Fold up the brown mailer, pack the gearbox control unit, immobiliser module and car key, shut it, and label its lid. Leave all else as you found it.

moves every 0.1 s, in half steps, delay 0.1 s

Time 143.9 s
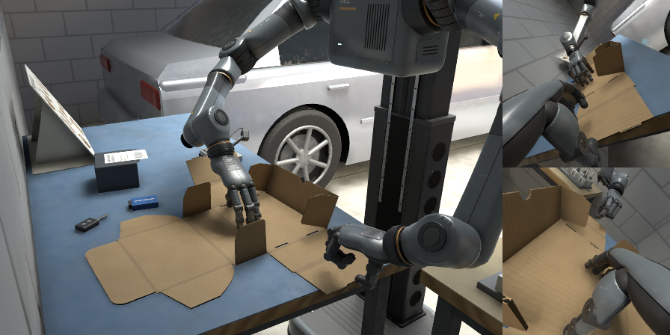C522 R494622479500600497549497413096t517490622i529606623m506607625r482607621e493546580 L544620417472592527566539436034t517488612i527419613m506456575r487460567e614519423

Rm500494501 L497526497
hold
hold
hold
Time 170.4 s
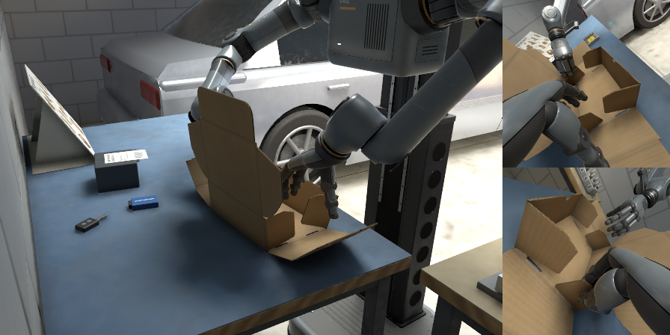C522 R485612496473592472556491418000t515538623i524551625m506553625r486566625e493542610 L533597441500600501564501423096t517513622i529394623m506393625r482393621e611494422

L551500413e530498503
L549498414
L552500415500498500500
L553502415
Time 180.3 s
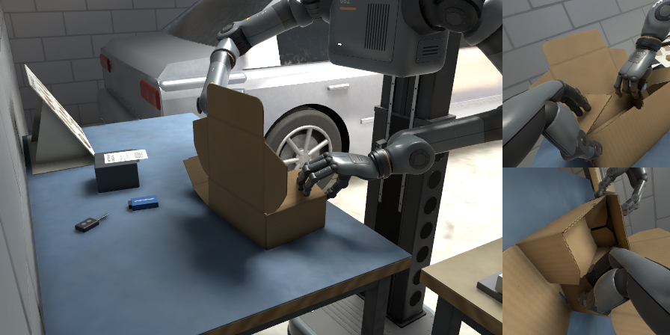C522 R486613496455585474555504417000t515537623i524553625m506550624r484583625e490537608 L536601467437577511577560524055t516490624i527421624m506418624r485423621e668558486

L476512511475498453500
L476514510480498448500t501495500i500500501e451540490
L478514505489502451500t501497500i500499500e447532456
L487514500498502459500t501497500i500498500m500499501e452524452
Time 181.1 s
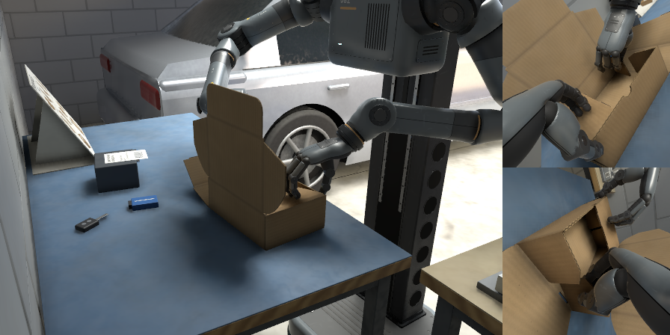C522 R486613496455585474555504417000t515537623i524553625m506550624r484583625e490537608 L532603469480598495597521515056t517492624i527420625m506418624r485425620e654568480

Lt499497500i500498500m500497500r500497501
Lt499504500i501491500m500492500r499491501
Lt499510500i501486500m500487500r499486502
Lt500511500i501487500m500488500r499485502
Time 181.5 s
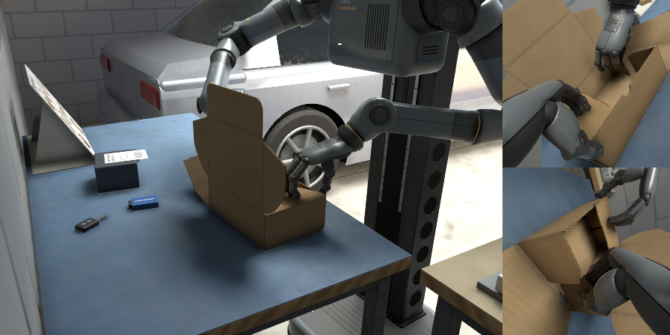C522 R486613496455585474555504417000t515537623i524553625m506550624r484583625e490537608 L532603469480598495597521515059t517492624i527417625m506415624r485423619e654568480

Lt500508500m500492500r499486501
Lm500497500r499487500
Lr499487500
L499512498r499489500
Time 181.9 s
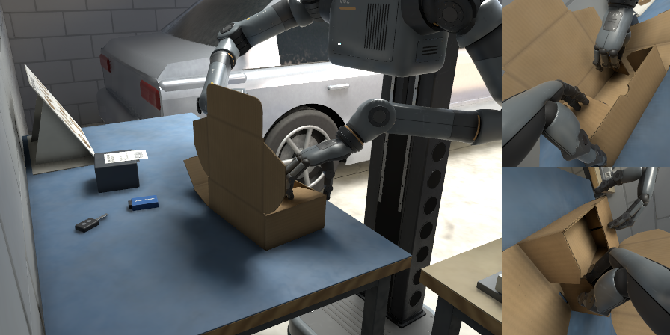C522 R486613497455585474555504417000t515537623i524553625m506550624r484583625e490537608 L532604469480598495597520515082t517503624i528405625m506403624r483409620e654568479

L501510498r500497500
L504508499r500504500
L505508496501504498500m500501501r501506500
L505508494501510498500
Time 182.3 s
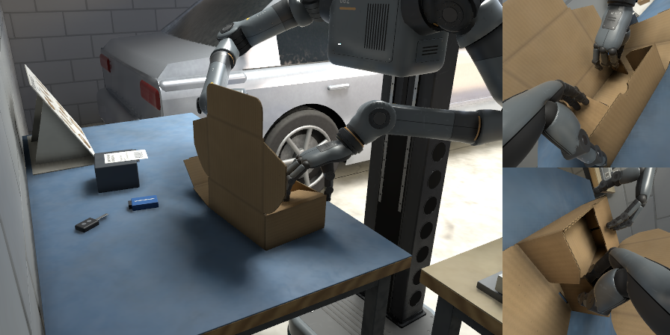C522 R486613496455585474555504417000t515537623i524553625m506550624r484583625e490537608 L533605469481598497597519515084t517503624i528404625m506402624r483399621e654567479

L505510490501520498500m500503501r500504501
L504512486501530498500
L500514481503540497500r500503501
L497514478503546497500m500503500r500503501
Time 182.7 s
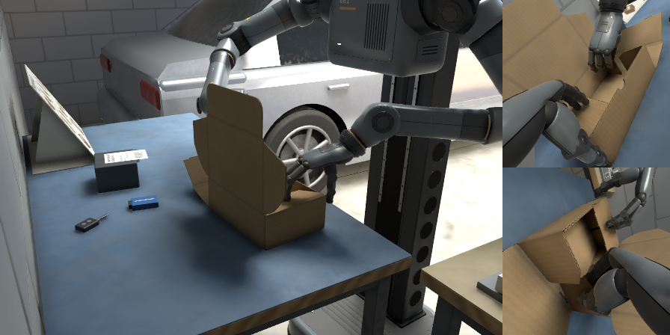C522 R486613496455585474555504417000t515537623i524553625m506550624r484583625e490537608 L533605468480598498598520504084t517503624i528404625m506402625r483402621e656562469

L495512476504550499500
L492512475504550499500
L488512474501548498500
L486510473501548498500e435438426
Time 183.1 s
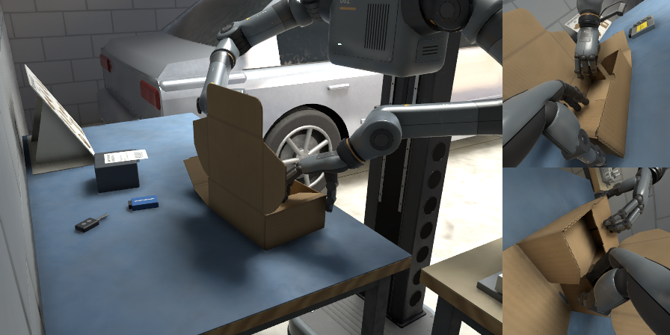C522 R486613496455585474555504417000t515537623i524553625m506550624r484583625e490537608 L532607464481598507592521466082t517503624i528404625m506405625r483404621e650545444

L488504481501534498500e454466458
Lm500500501
Lr500499500
hold
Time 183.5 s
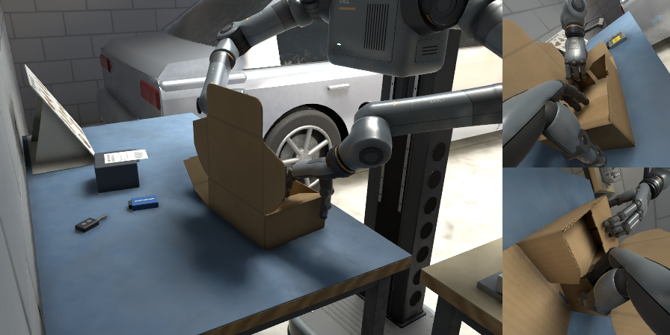C522 R486613496455585474555504417000t516537623i524553625m506550624r484583625e490537608 L530607461483598511581520445083t517503624i528404625m506404625r483405622e640537434

L499504496r500499499
L497504497500502500500i500501500m500499500
L491504492500514500500t500494500i499506500m500499499r500505500
L482504489501532498500t500489500i499512500r501511500
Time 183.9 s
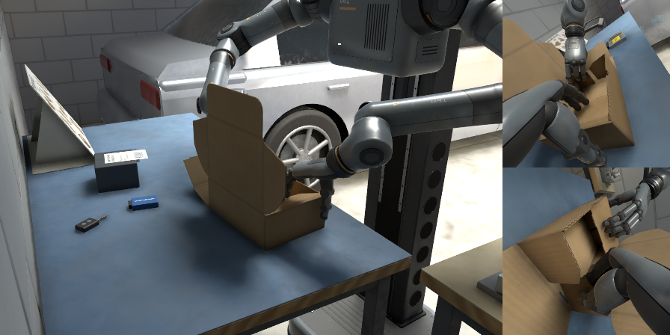C522 R486613496455585474555504417000t515537623i524553625m506550624r484583625e490537608 L530607461483598512581520445083t517503624i528404625m506403625r483404621e640537434

L476504489501542498500t500490500i499511500m500499500r501512500
L475504493502542499500t500490500i500499500r500498500
L482506495500528500500t500490500
L487504500500512500500t500491500
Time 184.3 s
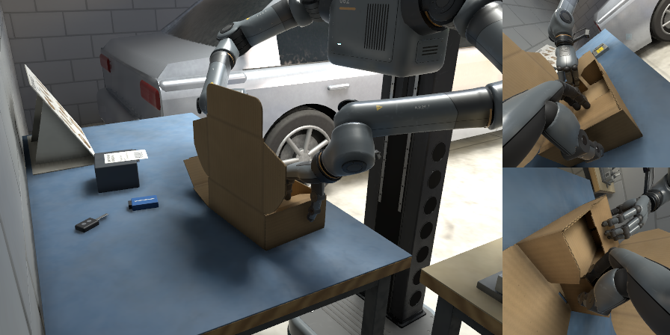C522 R486613496455585474555504417000t516537623i524553625m506550624r484583625e490537608 L526608459487598516563520425068t517492624i527414625m506402625r484414621e630540432

L492506502t500491500i500498500
L492508502499500498500t500501500i500501500r500501500
L494510502496500495500t500497499i500504500m500502500
L494510500492500494500
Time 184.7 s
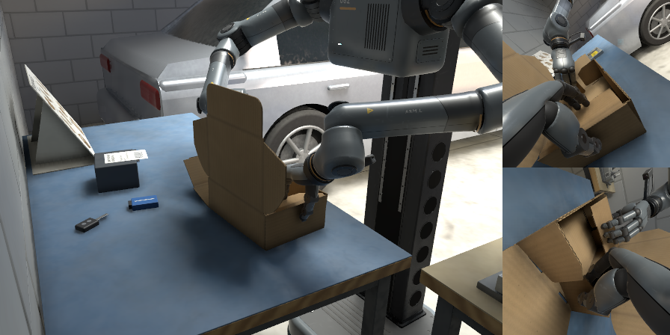C522 R486613496455585475555504417000t516537623i524553625m506550624r484583625e490537608 L525608459488598517559520422064t517486624i528409625m506401625r483407621e626542432

L495512497489498493500r500501500
L497514497487498491500t500494500i500503501m500502500
L498514494486500490500i500503500r500501500
L499514496489500491500i500503500m500502500r500501500
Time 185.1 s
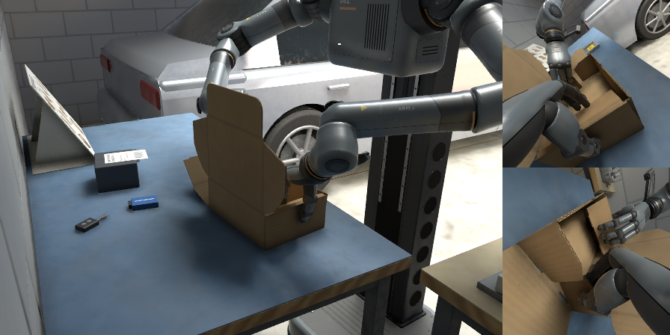C522 R486613496455585474555504417000t515537623i524553625m506550624r484583625e490537608 L524610459494599510560512421061t517485623i527412625m506403625r483408621e624541431

L499514496489500493500i500503500
L501514496489500493500t500496500i500504500m500502500r500501500
L501514496m500502500
L501510498497498497500i500504500m500502500r500501500
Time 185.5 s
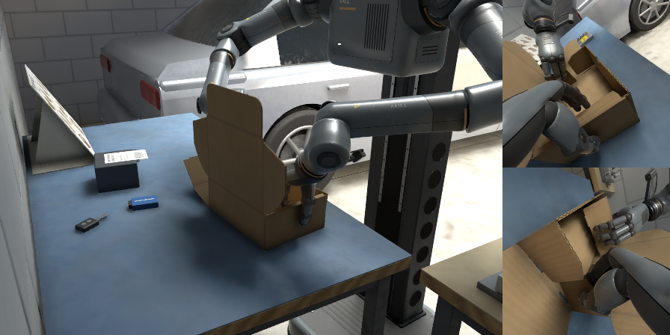C522 R486613496455585474555504417000t516537623i524553625m506550624r484583625e490537608 L525613458500600502560502420055t517481624i527415625m506405625r483409621e622541431

L499506498t500497499i500503500m500503500r500501500
L499504498t500497499i500503500
L499504498t500497499i500503500m500502500r500501500
Li500503500m500502500
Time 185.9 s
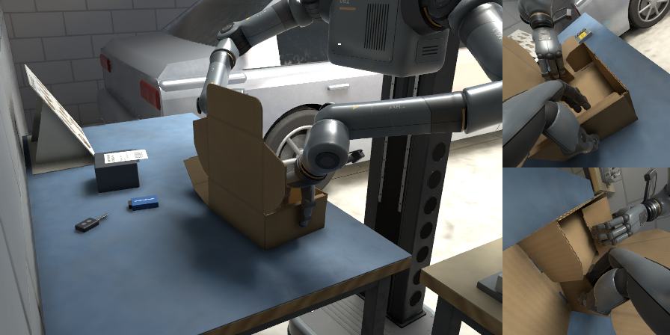C522 R486613496455585474555504417000t516537623i524553625m506550624r484583625e490537608 L525614458501600500561500420050t517479623i527417625m506408625r484410621e622541431

Lt501497500r500501500
Rt504516494i499491496r500501500 Lt501497500i500503500r500501500
Rt502507498i500496499m500498499 Lt501495500i500504500m500501500
Rt500499500i500501500m500501500r500501500 Lt500494499i500505500m500502500r500501500
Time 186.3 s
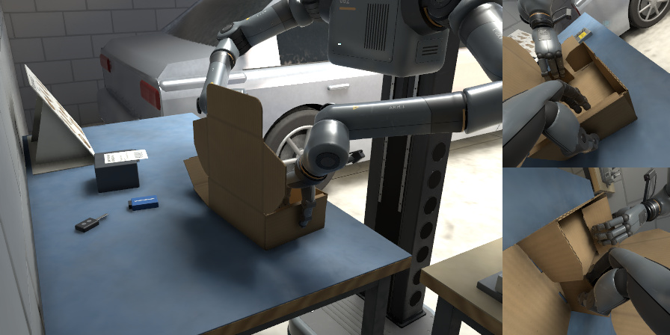C522 R486613496455585474555504417000t516537623i524553625m506550624r484583625e490537608 L525614458501600500561500420048t517478623i527418625m506410625r484411621e622541431

Lt500493499i500506500r500502500
Rt500499500i500502500m500502500r500502500 Lt501492499i500506500m500503500
Rt500499500i500502500m500502500r500503501 Lt501491498i500507499r500502500
Rt500497500i500504500m500504500r500504501 Lt501490498i500507499m500503499r500502500
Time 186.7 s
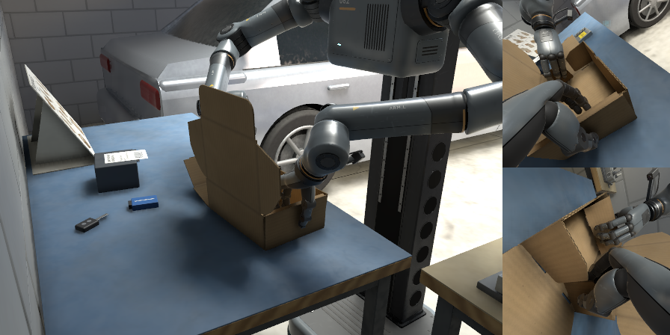C522 R486615497455586475555505417002t515535623i524554625m506551624r484584625e490538608 L525614457501600500561500421044t517476623i527420625m506412625r484413621e622541431

Rt501489500i501511500m500513500r499512499 Lt501489498i500508499m500503499r500502500
Rt502485500i502516500m500519501r499515497 Lt501489498i500508499m500503499r500502500
Rt501482500i502518500m500521501r499513497 Lt501490498i499509499m500503500r500502500
Rt501489500i501513500r499510497 Lt500490498i499509499m500504500r500503500
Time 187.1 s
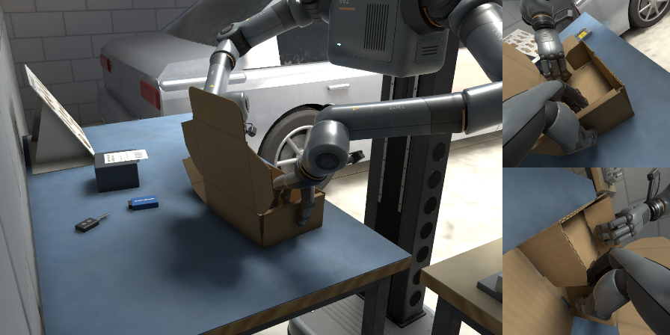C522 R486615497455586475555505417022t516525623i525565625m506563624r483596625e490538608 L525614457501600500561500421033t517470622i526424624m506416624r484415621e622541431

Rt500496500 Lt500490498i499510499m500504500
Lt501489497i499510498m500504500r500503500
Rr500502499 Lt501489497i499511498m500504500r500503500
Lt501489497m500504500r500503500
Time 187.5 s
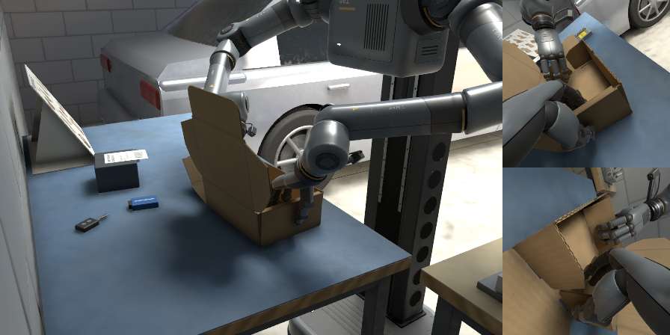C522 R486615497455586475555505417046t517515623i526578625m506577625r482606622e490538608 L525614457501600500561500421023t517464621i526428624m506421624r484418621e622541431

Lt500494499i500508499m500502500
Lt500499500i500506499r500502500
Lt500502501i500504499m500499500
Lt500504501i500503499m500498500
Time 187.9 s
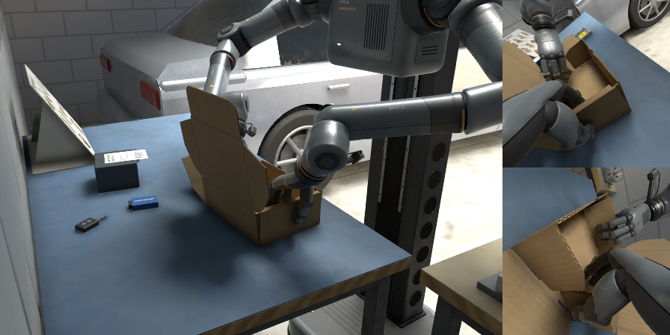C522 R486615497455586475555505417046t517515623i526578625m506577625r482607621e490538608 L525614458501600500561500421019t516462622i526430624m506424624r485421621e622541431

Li500502500
Lt500501500
Rr500499500 Lt500501500i500501500
Rr500497500
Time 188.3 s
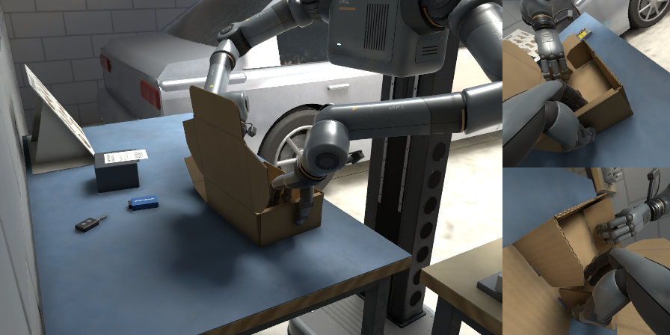C522 R486615497455586475555505417045t517516623i526578625m506577625r482607621e490538608 L525614458501600500561500420025t516467623i526430625m506422624r485422621e622541431

Rr500496500 Li500501500
Rr500496500 Lm500499501
Rr500496500 Lt501500501i500501500
R502498501r500496500
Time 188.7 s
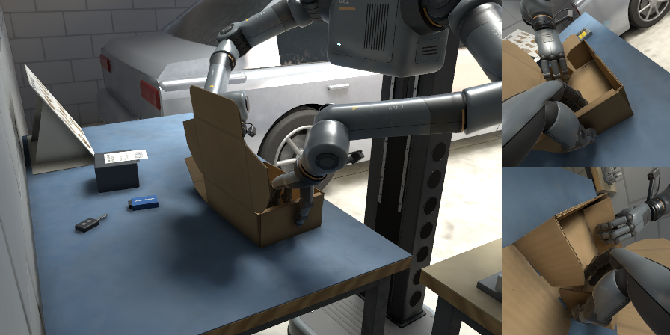C522 R486615497455586475555505417045t517516623i526578625m506577625r482602621e490538608 L525614458501600500561500420027t516469623i526429625m506421624r485422621e622541431

R505498503r500496500 Li500501500
Rr500496500
Rr500496500
Rr500495500
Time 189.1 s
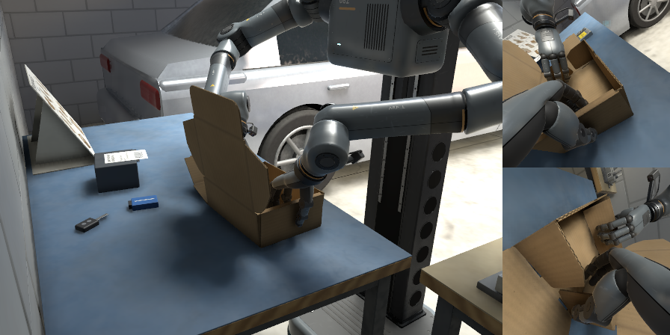C522 R487615497455586475555505417045t517516623i526578625m506577625r483598621e490538608 L525614458501600500561500420027t517469624i526429625m506421625r485422621e622541431

Rr500495500
R501476502r500495500 L500500500500502500500t501492497i500506499m500503499r500501500
R501438504r500496500 Lt502480492i499512497m500506498r500503500
R502416508502500499500r500496500e487454519 L502500499501502502500t504469486i498519494m500510497r500505499
